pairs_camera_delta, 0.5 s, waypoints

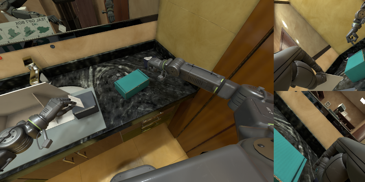R 74 -134 723, -26 28 92, -63 -78 6, 0, tips 18 37 68, 15 38 104, 5 36 63, -8 34 56, -18 32 50. L -276 59 510, 35 -7 93, -34 92 19, 0, tips 13 -35 104, 14 -45 106, 5 -37 57, -8 -35 51, -18 -34 45. Base. Head -15 52. Camera 622, 0 -61 -79

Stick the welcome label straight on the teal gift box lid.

R: position x=+0 y=+0 z=+0 thumb thumb_x=+1 thumb_y=+0 thumb_z=+0 index index_x=+0 index_y=+2 index_z=+0 middle middle_x=+0 middle_y=+1 middle_z=+0 ring ring_x=+0 ring_y=+0 ring_z=+0 little little_x=+0 little_y=+0 little_z=+1 | L: position x=+2 y=-3 z=-3 rotation rx=+0.2 ry=+0.1 rz=+0.0 thumb thumb_x=+1 thumb_y=-3 thumb_z=-1 index index_x=+1 index_y=+5 index_z=-2 middle middle_x=+0 middle_y=+0 middle_z=+0 ring ring_x=+0 ring_y=-1 ring_z=+0 little little_x=-1 little_y=+0 little_z=+0 | base forward=+0 left=+0 turn_left=+0.0
